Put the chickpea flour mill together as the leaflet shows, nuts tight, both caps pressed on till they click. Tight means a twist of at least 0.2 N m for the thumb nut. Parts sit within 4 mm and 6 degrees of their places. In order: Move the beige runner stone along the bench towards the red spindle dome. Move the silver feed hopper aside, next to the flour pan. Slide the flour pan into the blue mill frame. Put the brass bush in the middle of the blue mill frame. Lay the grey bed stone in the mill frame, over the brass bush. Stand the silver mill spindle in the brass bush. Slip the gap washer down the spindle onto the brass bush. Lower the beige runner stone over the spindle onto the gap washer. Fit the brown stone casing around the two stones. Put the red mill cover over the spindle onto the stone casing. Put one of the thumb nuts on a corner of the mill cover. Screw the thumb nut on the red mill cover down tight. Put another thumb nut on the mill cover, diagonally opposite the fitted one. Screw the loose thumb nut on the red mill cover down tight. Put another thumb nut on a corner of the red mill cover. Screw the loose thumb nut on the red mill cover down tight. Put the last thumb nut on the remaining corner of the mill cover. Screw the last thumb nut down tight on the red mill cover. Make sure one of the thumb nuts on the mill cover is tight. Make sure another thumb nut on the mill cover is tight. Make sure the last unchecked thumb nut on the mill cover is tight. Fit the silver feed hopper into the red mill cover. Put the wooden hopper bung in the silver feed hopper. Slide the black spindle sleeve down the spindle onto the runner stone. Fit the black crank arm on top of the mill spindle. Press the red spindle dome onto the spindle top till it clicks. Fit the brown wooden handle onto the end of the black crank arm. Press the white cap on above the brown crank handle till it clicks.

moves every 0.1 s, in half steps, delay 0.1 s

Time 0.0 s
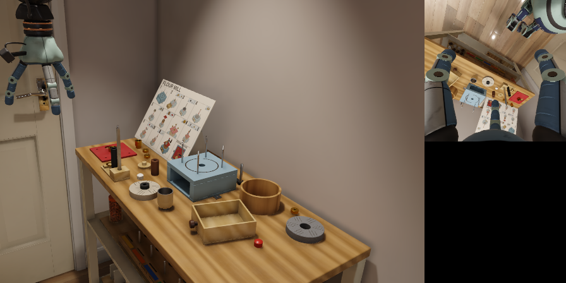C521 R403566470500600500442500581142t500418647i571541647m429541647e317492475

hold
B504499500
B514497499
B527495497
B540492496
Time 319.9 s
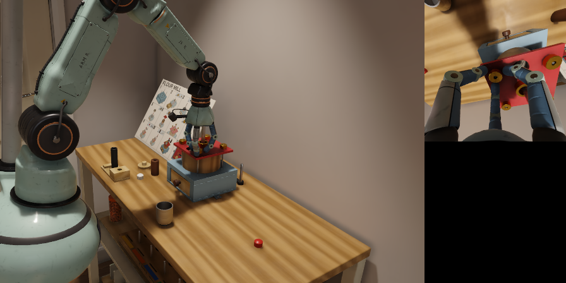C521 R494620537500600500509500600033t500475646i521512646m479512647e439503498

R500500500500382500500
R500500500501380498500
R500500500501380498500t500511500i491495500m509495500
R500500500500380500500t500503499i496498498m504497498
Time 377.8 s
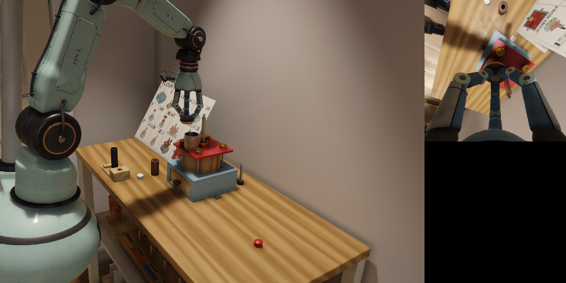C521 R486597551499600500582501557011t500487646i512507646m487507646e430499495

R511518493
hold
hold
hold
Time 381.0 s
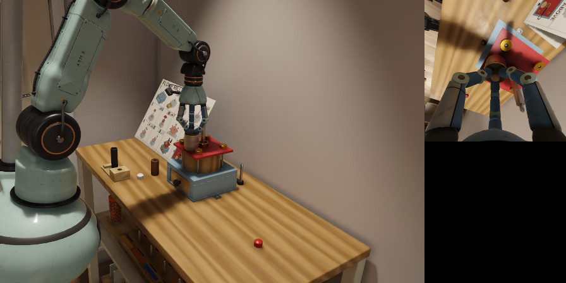C521 R488607548500600498583501556016t500484646i514508646m485508646e433501498

Rt500491500i510506500
Ri510506500m496503500
hold
Ri504502501
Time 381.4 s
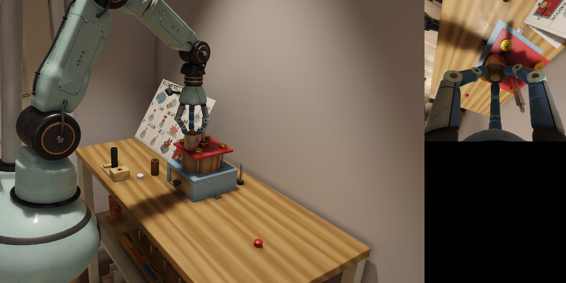C521 R488607548500600498583501556035t500475646i523514646m478512646e433501498

Ri499499501
Ri497498501m500500501
hold
hold
hold
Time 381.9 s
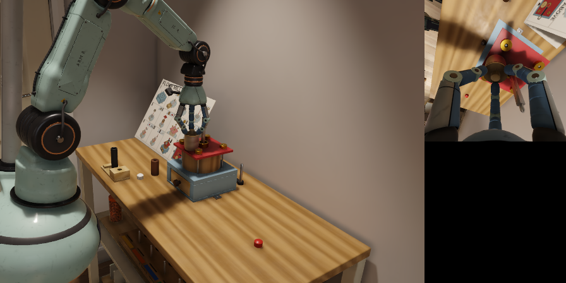C521 R488607548500600498583501556035t500475646i523513647m478512647e433501498

R497486500t500497500i502501499m497502500
R492470501m496502500
R464460510500498500500i502501500m497502500
R434460523m499501500
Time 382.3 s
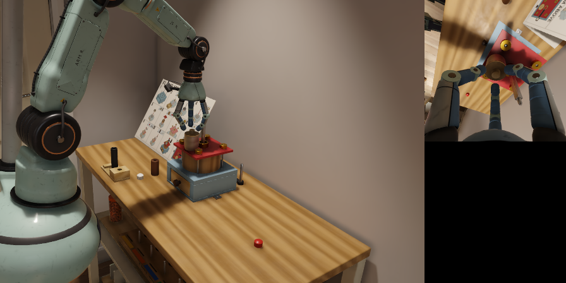C521 R486603549500600498583501556039t500472646i524514646m476514647e432500497

R408474530
R393492534
R386500536502498501500
R385500538
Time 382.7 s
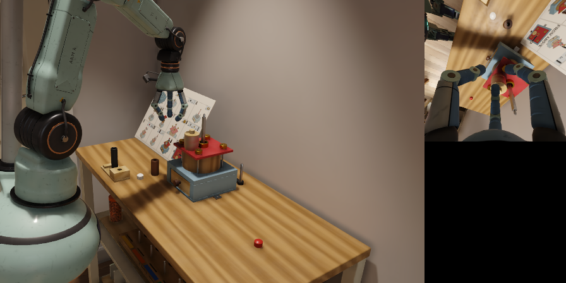C521 R466599556501600498582501557040t500472646i525514647m475514647e423497493

R386500536
R385502538502498501500
R386504536503498502500
R386510536
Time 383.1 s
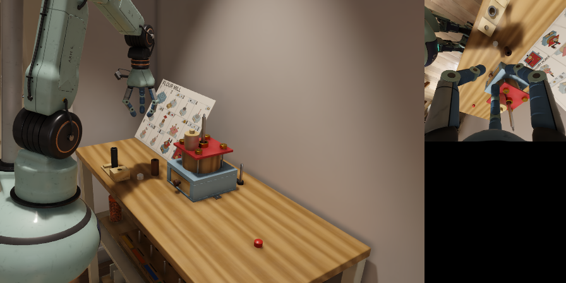C521 R441599564501600499581500559040t500472646i525514647m475514647e417495492

R396532533
R408558530500498503500
R436582521
R464590510
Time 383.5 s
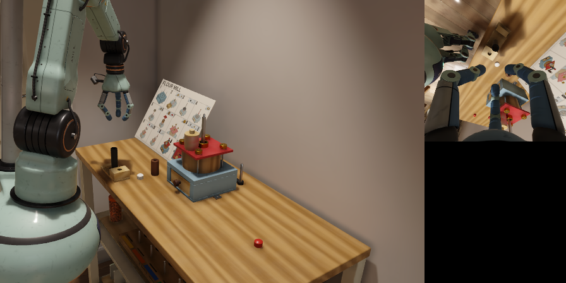C521 R421607571501600499581500559040t500472646i525514647m475514647e415496498

R486572505
R496548502
R500522500
hold
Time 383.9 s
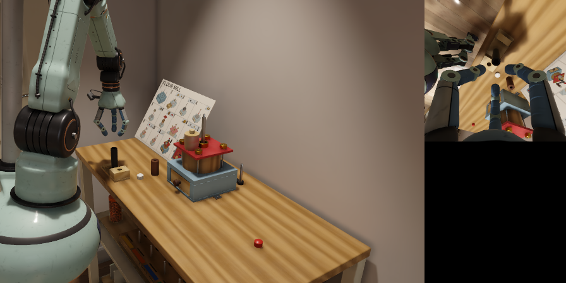C521 R417621572500600499580501559040t500472646i525514647m475514647e415500508

hold
R500500500
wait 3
R499514502
R500528503
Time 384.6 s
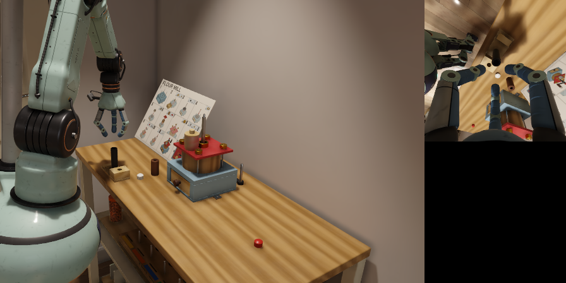C521 R417621572500600499581500559040t500472646i525514647m475514647e415500508

R500542503
R500550503
R500550503
R500544503
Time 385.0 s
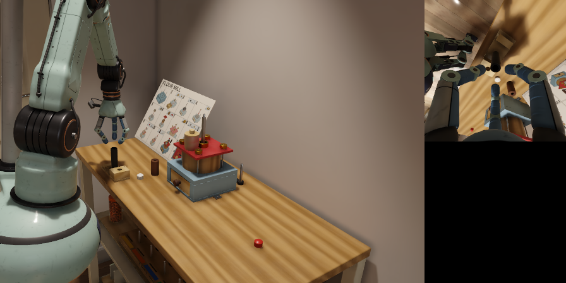C521 R417630572500600499580501559040t500472646i525514647m475514647e416503514

R500536500
R498530499
R500518500
hold
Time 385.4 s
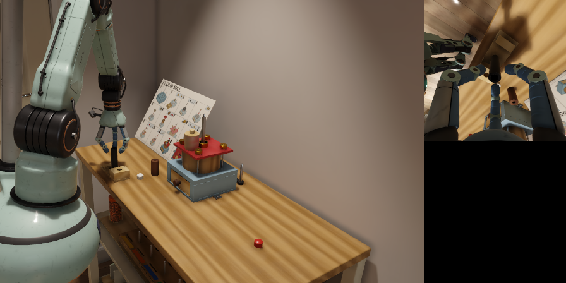C521 R417638573500600499581501559040t500472646i525514647m475514647e417507520

hold
Rt500504501i495497500m505497500
hold
Rt500504500i495497500m505497500
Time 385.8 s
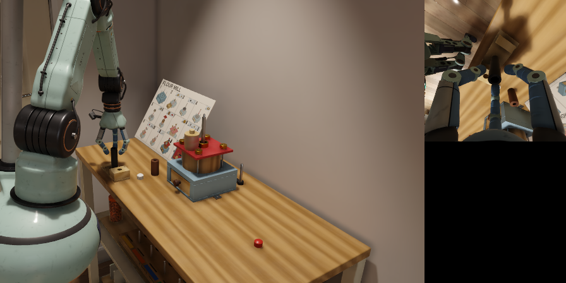C521 R418639573500600499580500559036t500474647i523513647m477513647e417507521

Rt500506500i495497500m505497500
Rt500506500i495497500m505497500
Rt500505500i495497500m505497500
Rt500506500i495497500m505497500
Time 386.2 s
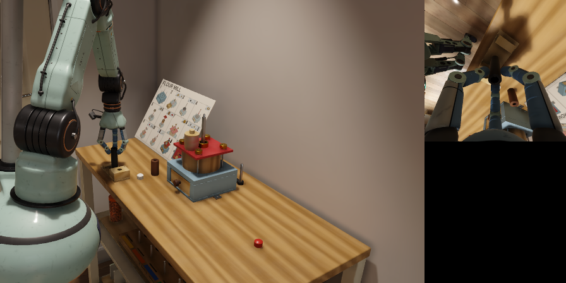C521 R418639573500600499580500559023t500480647i517509647m483510647e417507521

Rt500502499i498499499m502498499
Rt500506497i492496496m508495496
Rt500511494i486492491m514491491
Rt500514493i483490490m518490489
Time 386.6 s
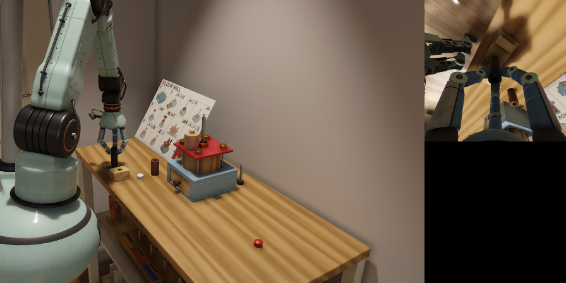C521 R418639573500600499580500559020t500481647i515509647m484509647e417507521

Ri484490491m517491490
Ri485491491
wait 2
R500484500
R500466500
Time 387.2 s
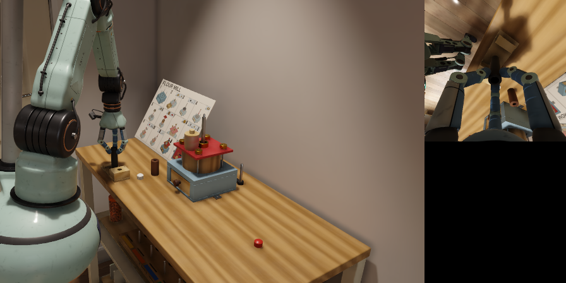C521 R418639573500600499580500559018t500483646i514509646m485508646e417507521

R500448497
R501436498
R508422499500502500500
R521414496500508500500
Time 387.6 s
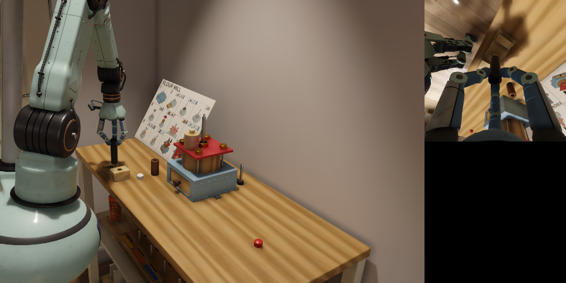C521 R418628572500600500580500559018t500483646i514509646m485508646e416502513

R553416488500520500500
R586426480500532500500
R600432479499538502500
R604432477497538500500
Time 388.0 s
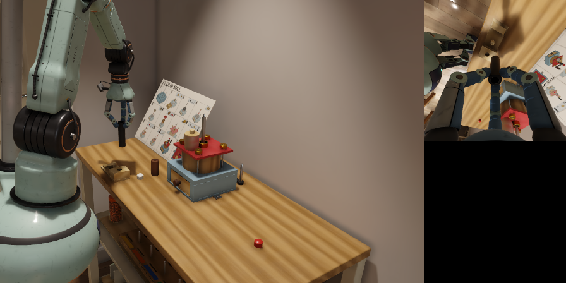C521 R428611570500600501588500548018t500483646i514509646m485508646e417497500

R603432478498538499500
R603434478500538497500i486490491
R601434477498538499500
R604434477498540499500
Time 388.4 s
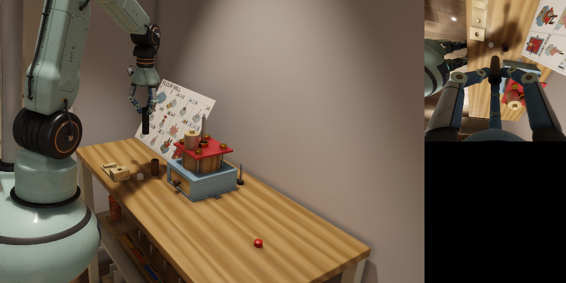C521 R448597565499600501597501524018t500483646i514508646m485508646e419496493

R606434478498540499500
R604434477498538499500
R604434477498538499500
R604434477498538499500
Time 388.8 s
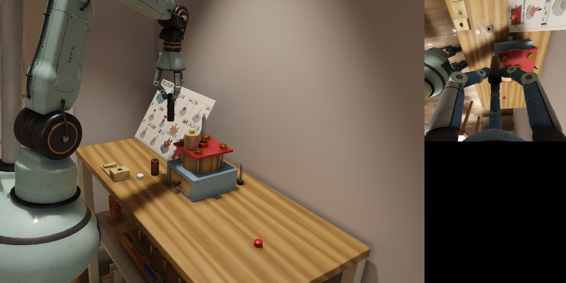C521 R472581559499600501600501492018t500482646i515508646m485509646e422496492

R600438479498538499500
R590446481498534499500
R564472486498524499500
R536498493500512497500
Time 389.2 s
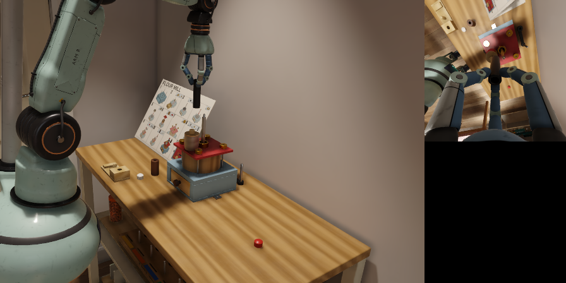C521 R493567554498600501594502465018t500482646i515508646m485509646e430499495

R514508498500506497500
hold
hold
R500500500
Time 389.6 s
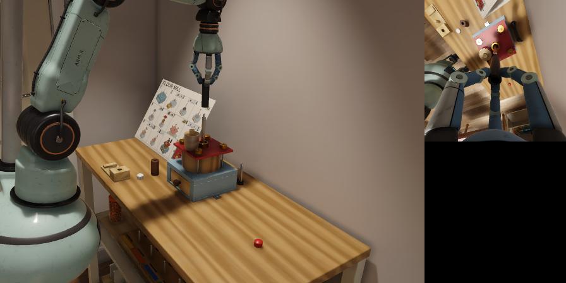C521 R498567553499600501591501459018t500482646i515508646m485509646e433500496

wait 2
R500502500
R500504503
R500508503499500502500
R500510503
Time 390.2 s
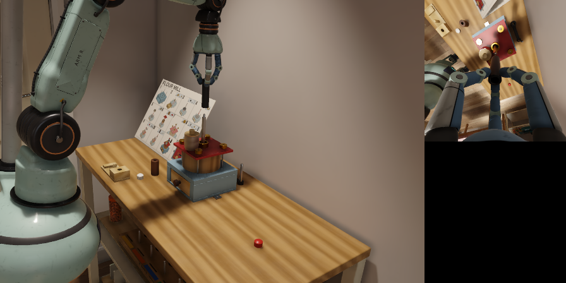C521 R498568553500600500591500459018t500482646i515508646m485509646e433500496

R500510503
R500510503
R500510503
R500510503499500502500
